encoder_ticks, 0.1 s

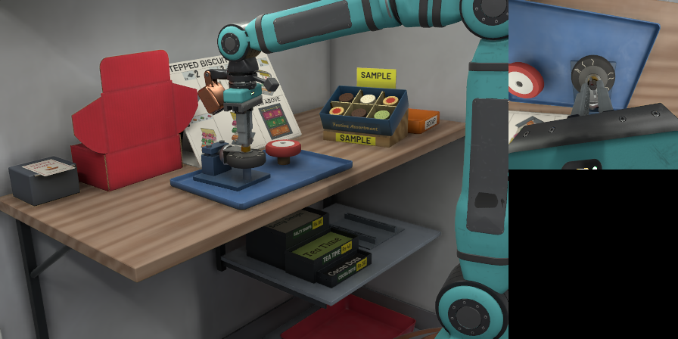R joints -35 -5 107 0 77 -5, 504 315 117, 0 0 -100, -65 76 0, 15. Camera -773 844 474, 88 -38 -30, -41 -91 -4
1645,1993,3268,2049,2927,1988,15

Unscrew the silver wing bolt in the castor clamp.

1645,1993,3268,2049,2929,1983,42
